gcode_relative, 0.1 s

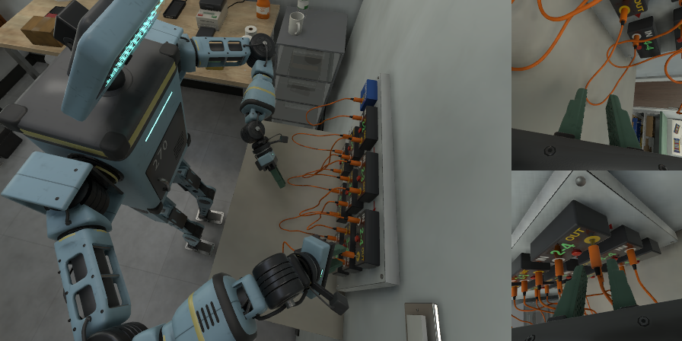R 616 -230 302, 65 45 -61, 1 -81 -59, 25. L 459 22 103, 64 -58 -50, 0 -66 76, 25. Base. Camera 449 -366 896, -10 46 -88, 98 22 0

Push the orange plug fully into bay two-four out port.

T1 G91 G1 X4.4 Y2.6 Z-3.4
